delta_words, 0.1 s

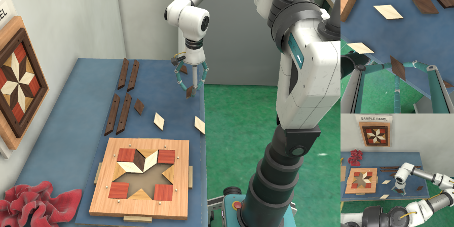R 69 735 883, 0 100 3, -8 -3 100, 39, tips 0 -25 198, 24 13 199, -23 13 199. Base. Camera 799, -1 70 72, 100 2 0

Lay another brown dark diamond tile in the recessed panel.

R left 23 up 1 near 66 tipaway 1 cw 9 close 15t500505499i490495497m509498498 B500500500
